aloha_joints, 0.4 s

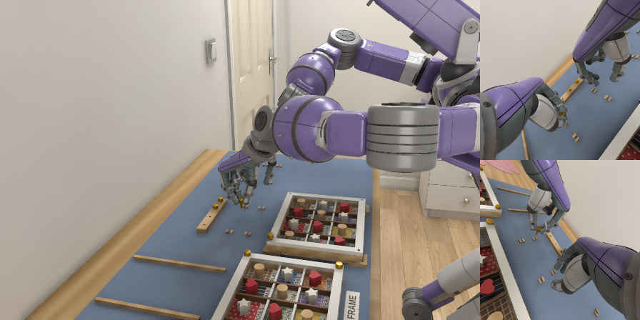R joints 139 11 -114 94 73 -47 63, 546 102 83, -1 0 -100, 84 53 -1, 21, tips 15 29 125, 24 64 126, 6 65 125, -10 41 66. L joints 142 61 -116 109 76 -48 37, 559 225 95, 0 0 -100, -95 31 0, 5, tips 15 -35 124, 24 -56 125, 6 -54 126, -11 -43 56. Torso joints 372. Base. Camera 289 1052 531, 29 -89 -37, -96 -29 -5
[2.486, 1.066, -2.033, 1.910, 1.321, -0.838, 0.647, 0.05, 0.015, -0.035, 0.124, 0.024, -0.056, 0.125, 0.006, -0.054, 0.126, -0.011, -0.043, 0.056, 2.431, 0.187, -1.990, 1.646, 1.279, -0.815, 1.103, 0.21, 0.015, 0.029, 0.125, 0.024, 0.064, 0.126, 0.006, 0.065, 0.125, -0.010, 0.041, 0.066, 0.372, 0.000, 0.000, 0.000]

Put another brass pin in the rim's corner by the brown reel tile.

[2.562, 1.469, -2.035, 2.173, 1.654, -0.897, -0.079, 0.00, 0.015, -0.049, 0.120, 0.022, -0.049, 0.122, 0.006, -0.048, 0.122, -0.010, -0.043, 0.056, 2.286, -0.073, -1.943, 1.113, 1.266, -1.053, 1.300, 0.21, 0.015, 0.029, 0.125, 0.024, 0.064, 0.126, 0.006, 0.064, 0.125, -0.010, 0.040, 0.066, 0.372, 0.000, 0.000, 0.000]
